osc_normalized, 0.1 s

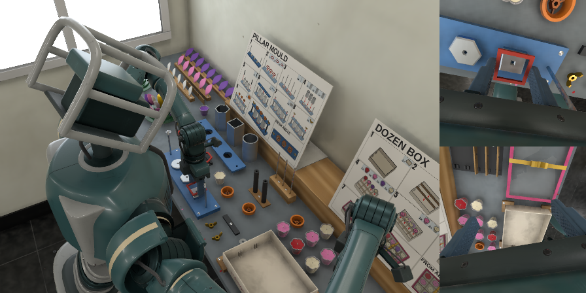R 395 -387 232, 0 0 -100, -94 -34 0, 110. L 297 159 56, -1 0 -100, 0 -100 0, 50. Base. Camera -45 -651 992, 35 66 -66, 88 -48 -1

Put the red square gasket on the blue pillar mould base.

[0.000, 0.000, 0.000, 0.000, 0.000, 0.000, -1.00, 0.001, 0.003, -0.026, 0.000, 0.000, 0.000, 0.28, 0.000, 0.000, 0.000]
